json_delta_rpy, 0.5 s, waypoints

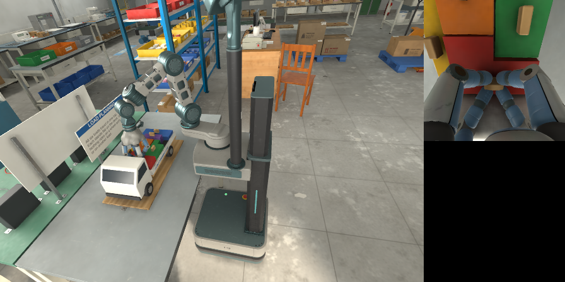R 424 219 154, 1 9 -100, -73 68 6, 16, tips 0 -18 155, 18 0 155, 0 17 156, -17 0 155. Base. Camera -178 913 848, 23 -76 -61, -97 -23 -8

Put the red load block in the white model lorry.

{"arm": {"position": {"x": 0.1, "y": -0.4, "z": 0.4}, "rotation": {"roll": 2.9, "pitch": 0.2, "yaw": 0.0}, "grip": 0.13, "thumb": {"thumb_x": 0.0, "thumb_y": -3.4, "thumb_z": 0.2}, "index": {"index_x": 3.5, "index_y": 0.0, "index_z": 0.2}, "middle": {"middle_x": 0.0, "middle_y": 3.6, "middle_z": 0.2}, "ring": {"ring_x": -3.5, "ring_y": 0.0, "ring_z": 0.2}}, "base": {"forward": 0.3, "left": 0.0, "turn_left": 0.0}}
